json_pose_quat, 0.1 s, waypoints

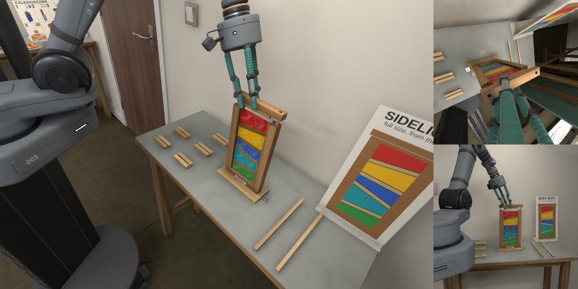R 547 315 310, 36 -18 -92, 93 9 35, 36. Base. Camera 627 -220 591, -23 74 -63, 94 34 7
{"arm": {"position": [0.547, 0.315, 0.310], "rotation": [0.197, 0.673, 0.711, 0.058], "gripper": 0.036}, "base": [0.000, 0.000, 0.000]}

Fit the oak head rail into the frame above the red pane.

{"arm": {"position": [0.547, 0.316, 0.302], "rotation": [0.193, 0.673, 0.711, 0.056], "gripper": 0.030}}
